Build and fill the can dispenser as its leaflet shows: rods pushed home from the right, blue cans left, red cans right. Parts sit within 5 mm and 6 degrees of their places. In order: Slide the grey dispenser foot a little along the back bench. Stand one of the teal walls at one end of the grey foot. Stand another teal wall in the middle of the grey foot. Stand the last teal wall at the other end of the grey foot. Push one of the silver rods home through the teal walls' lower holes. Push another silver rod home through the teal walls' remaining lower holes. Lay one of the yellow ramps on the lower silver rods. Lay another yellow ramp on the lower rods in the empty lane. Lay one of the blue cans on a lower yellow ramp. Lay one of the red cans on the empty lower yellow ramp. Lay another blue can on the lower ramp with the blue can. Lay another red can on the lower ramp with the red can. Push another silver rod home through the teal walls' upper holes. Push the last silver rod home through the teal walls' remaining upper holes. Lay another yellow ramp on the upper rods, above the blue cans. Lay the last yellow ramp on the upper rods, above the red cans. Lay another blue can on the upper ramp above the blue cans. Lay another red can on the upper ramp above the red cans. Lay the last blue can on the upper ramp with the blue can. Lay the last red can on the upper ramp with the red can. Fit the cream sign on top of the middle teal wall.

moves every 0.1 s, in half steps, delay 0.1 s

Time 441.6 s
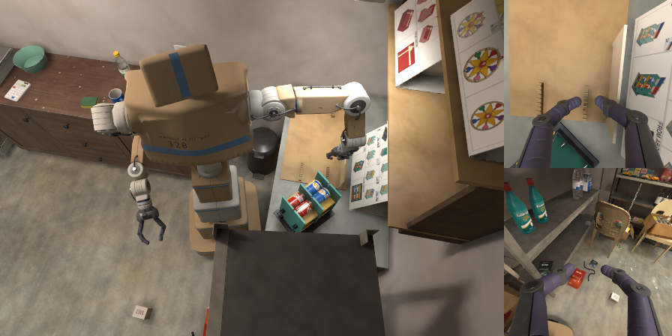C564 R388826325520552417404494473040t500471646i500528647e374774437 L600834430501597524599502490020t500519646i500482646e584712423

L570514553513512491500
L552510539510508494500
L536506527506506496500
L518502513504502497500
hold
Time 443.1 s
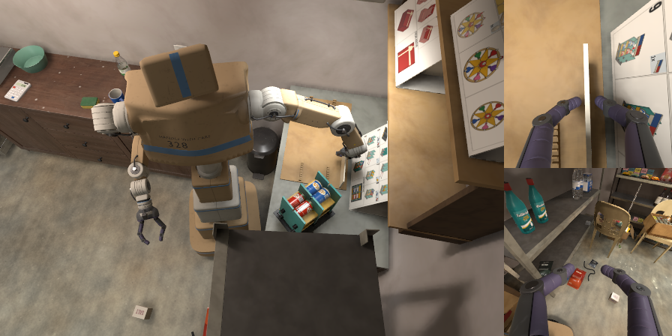C564 R388826325520552417404494473040t500471646i500528647e374774437 L616853442507594533598499482020t500519646i500482646e578738419

L497526501
L497514501
hold
hold
hold
Lt500496500i500504500
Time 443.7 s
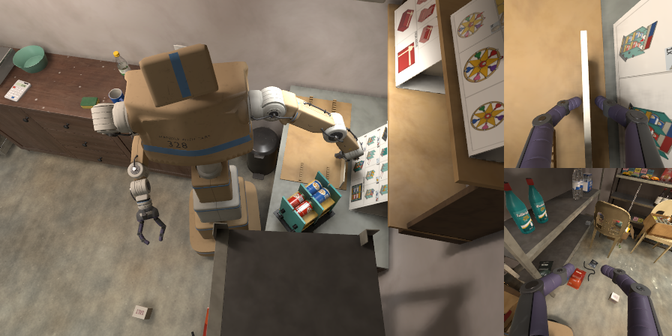C564 R388826325520552417404494473040t500471646i500528647e374774437 L616858442507594533598499481020t500519646i500482646e573748417

hold
Lt500496500i500504500
Lt500496500i500505500
Lt500496500
Lt500496500i500505500
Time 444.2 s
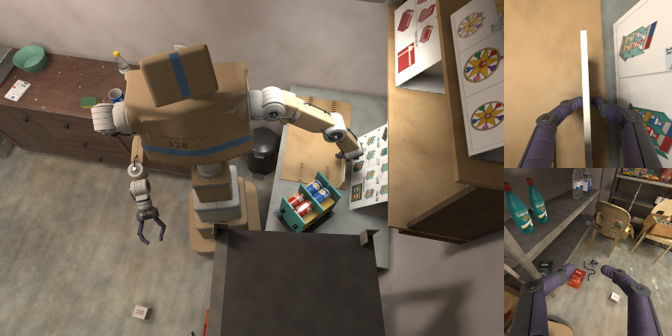C564 R388826325520552417404494473040t500471646i500528647e374774437 L616858442507594533598499481008t500513646i500488646e574748417

Lt500496500i500505500
Lt500496500i500505500
Lt500495498i500508496
Lt500484492i500524486
Lt500475484i500537474
Lt500473482i500539471
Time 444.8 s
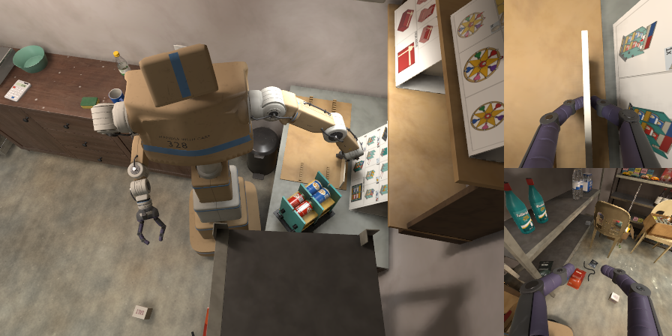C564 R388826325520552417404494473040t500471646i500528647e374774437 L616858442507594533598499481001t500509646i500492646e574748417

Lt500473482i500539471
Lt500474483
L497486501t500474484i500540471
L497470501
L497456501
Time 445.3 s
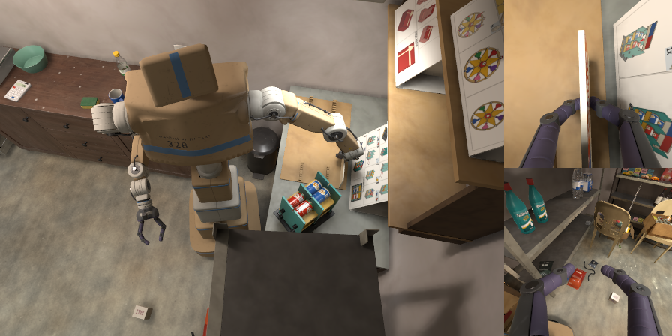C564 R388826325520552417404494473040t500471646i500528647e374774437 L616857442507594533598499481000t500507645i500492646e574747418

L498450499
L498452499
L497458501
L496470500
hold
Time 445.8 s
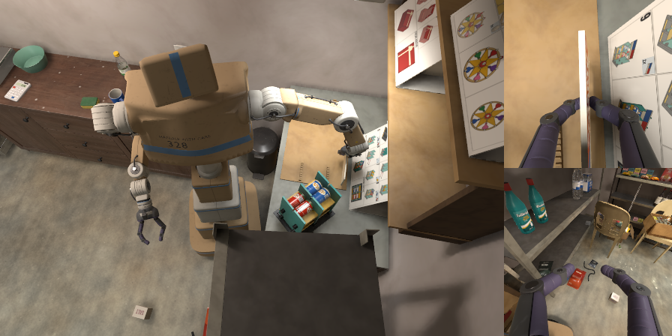C564 R388826325520552417404494473040t500471646i500528647e374774437 L616847442508594533598499481000t500507645i500492646e581732420

hold
hold
B501496502
B503484508
B506468516
